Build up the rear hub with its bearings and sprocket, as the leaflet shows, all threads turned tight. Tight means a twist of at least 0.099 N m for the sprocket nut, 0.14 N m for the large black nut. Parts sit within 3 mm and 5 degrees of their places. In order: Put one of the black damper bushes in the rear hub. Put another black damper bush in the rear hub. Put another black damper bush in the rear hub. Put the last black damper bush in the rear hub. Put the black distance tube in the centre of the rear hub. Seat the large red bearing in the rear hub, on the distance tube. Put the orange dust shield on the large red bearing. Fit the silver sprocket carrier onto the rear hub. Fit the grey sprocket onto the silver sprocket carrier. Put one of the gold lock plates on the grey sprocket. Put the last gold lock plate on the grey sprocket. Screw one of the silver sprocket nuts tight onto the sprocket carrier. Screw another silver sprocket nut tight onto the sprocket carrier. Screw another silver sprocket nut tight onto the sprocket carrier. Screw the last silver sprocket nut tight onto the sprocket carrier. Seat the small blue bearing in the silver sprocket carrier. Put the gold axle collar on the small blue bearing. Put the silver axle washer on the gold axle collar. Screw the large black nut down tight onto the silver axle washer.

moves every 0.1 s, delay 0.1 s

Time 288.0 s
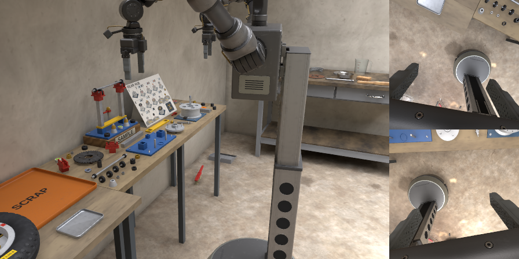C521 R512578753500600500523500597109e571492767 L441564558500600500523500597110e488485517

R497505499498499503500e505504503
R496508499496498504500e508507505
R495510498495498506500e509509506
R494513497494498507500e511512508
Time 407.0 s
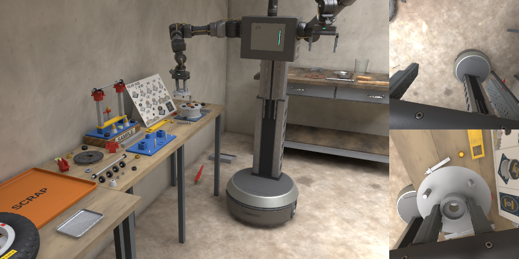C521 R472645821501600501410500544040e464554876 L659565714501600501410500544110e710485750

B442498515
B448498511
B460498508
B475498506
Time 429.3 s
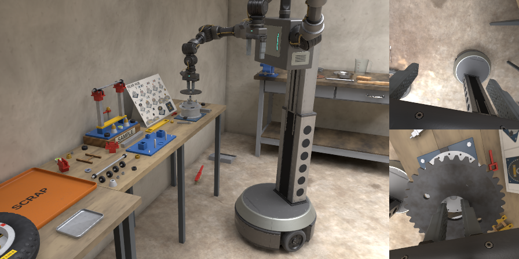C521 R486653843499600499413500549022e515558891 L563564662500600500465500594110e626485654

hold
R501498500
hold
R500499496
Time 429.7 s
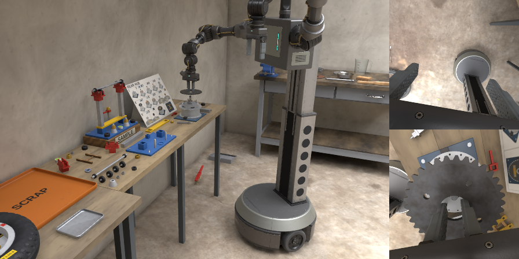C521 R486653843499600499413500549022e515558891 L563564661500600500465500593110e626485654

R498501492
R497503490
R498505494501500500500
R499504497
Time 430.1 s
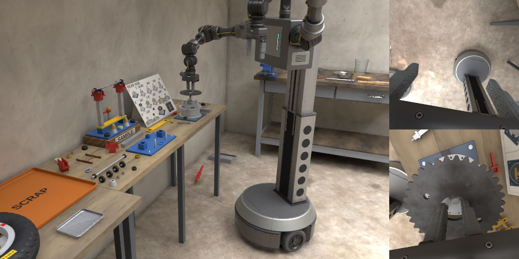C521 R486654841499600499413500549022e513559889 L563564661500600500465500593110e626485654

hold
R501499500
hold
hold
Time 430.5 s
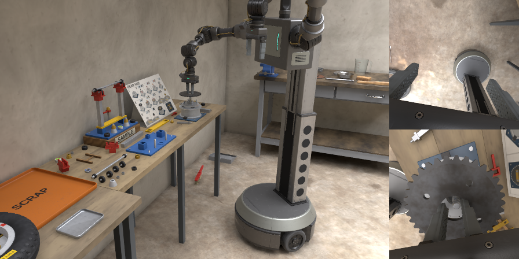C521 R485656840499600500413500549022e513560888 L563564662500600500465500593110e626485654

hold
hold
hold
hold
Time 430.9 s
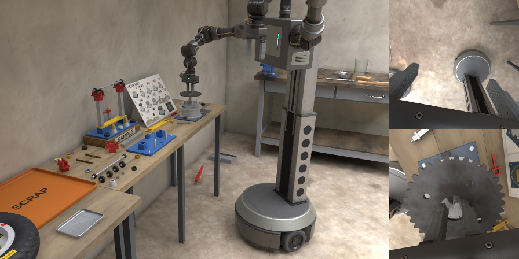C521 R485656840499600500413500549022e513560888 L563564661500600500465500593110e626485654

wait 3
R499498503499500500500
R498499505
R499500505
R500501502
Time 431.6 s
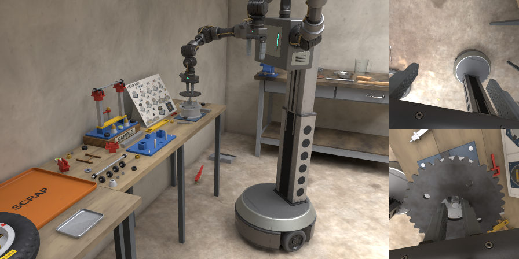C521 R485656841499600499413500549022e513560889 L563564661500600500465500593110e626485654

R501505500
R501511499
R501519499
R500524500
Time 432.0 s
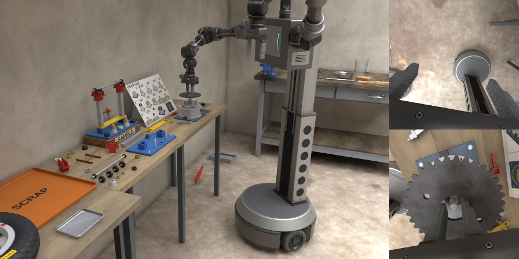C521 R485659842499600499413500549022e513562888 L563564662500600500465500593110e626485654

R500522501
R500515501
R501506500
hold
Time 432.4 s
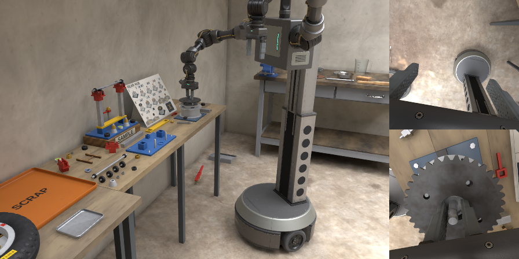C521 R485667842500600499413500549022e513567887 L563564661500600500465500593110e626485654

hold
hold
hold
hold
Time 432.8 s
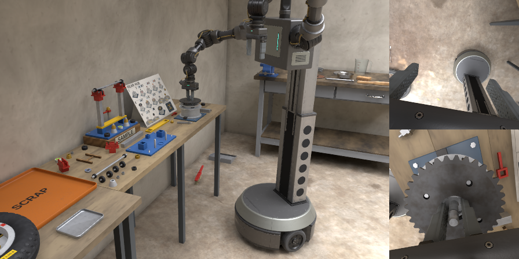C521 R485668842499600499413500549022e513567886 L563564661500600500465500593110e626485654

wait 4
R500499500499500500490
hold
hold
hold
R499499500
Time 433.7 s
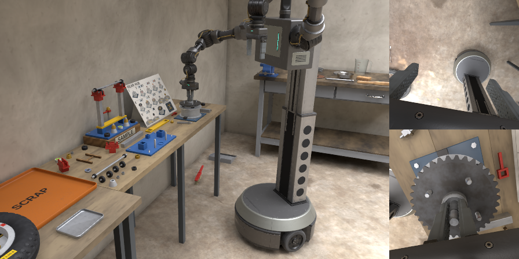C521 R485668842499600498413500549014e514567887 L564564661500600500465500593110e626485654

hold
L500500500
hold
hold
R499499500500500500506
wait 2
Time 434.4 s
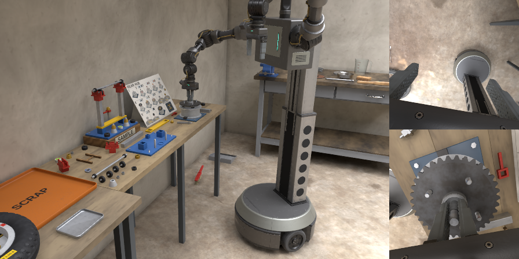C521 R485668842499600498413500549015e514567887 L564564661500600500465500593110e626485654

hold
R501498500
R501486500
R500473502500499500500
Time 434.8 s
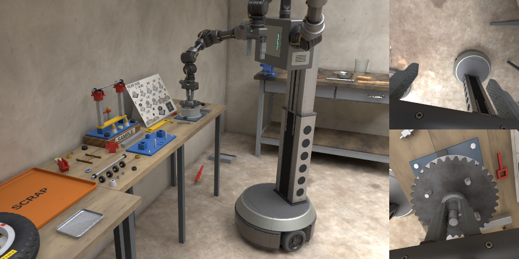C521 R485667841499600498413500549020e514567887 L563564661500600500465500593110e626485654

R499460507500498500500e502474512
R500459516500497500500e506473518
R500476532501494500500
R500500547501491499540
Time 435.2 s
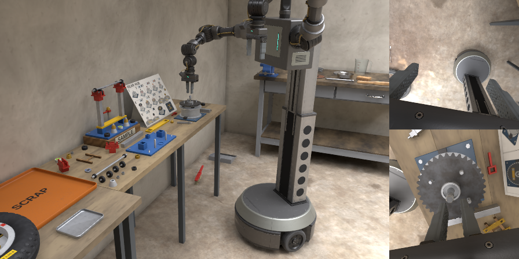C521 R485653845499600498411500546020e515559891 L563564661500600500465500593110e626485654

R499515556500489499540
R498519557500489500540
R499519557500489500540
R499518556501489500540
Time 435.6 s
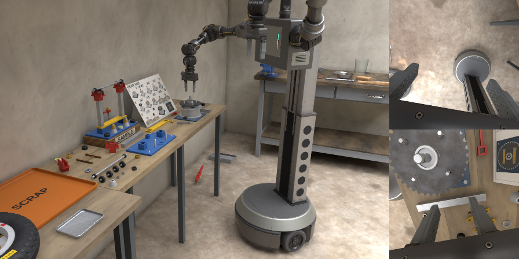C521 R485658866500600499406500533054e522559902 L563564662500600500465500593110e626485654

R500517555501489500537
R499517555501489501500
R499517556500489500500e514502513
R498518557500489500500e509501508
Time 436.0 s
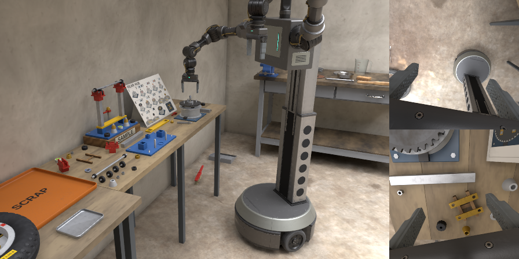C521 R485665887500600499402500519098e529560909 L564564661500600500465500593110e626485654

R499520556500489500500
R499525550501489501500
R499535535501492501500
R499543519
